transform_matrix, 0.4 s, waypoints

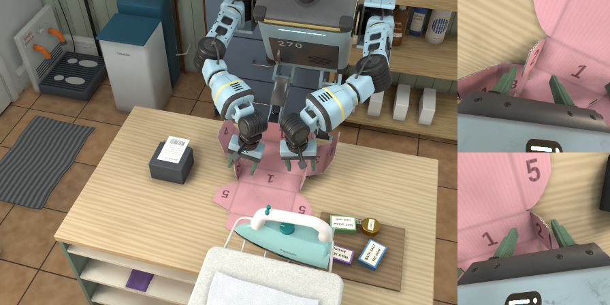R 636 -106 41, 3 -19 -98, -1 -98 19, 68. L 603 91 61, -15 12 -98, 13 -98 -14, 68. Base. Camera 1757 226 1363, -65 -22 -73, -28 96 -4
right matrix: 1.000 -0.007 0.030 0.636 -0.001 -0.981 -0.193 -0.106 0.031 0.193 -0.981 0.041; gripper: 0.068
left matrix: 0.980 0.130 -0.153 0.603 0.149 -0.981 0.123 0.091 -0.134 -0.144 -0.980 0.061; gripper: 0.068
base: 0.000 0.000 0.000

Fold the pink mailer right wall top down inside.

right matrix: 0.999 -0.007 0.031 0.635 0.000 -0.982 -0.191 -0.106 0.032 0.191 -0.981 0.041
left matrix: 0.980 0.129 -0.151 0.601 0.148 -0.981 0.122 0.091 -0.133 -0.142 -0.981 0.063
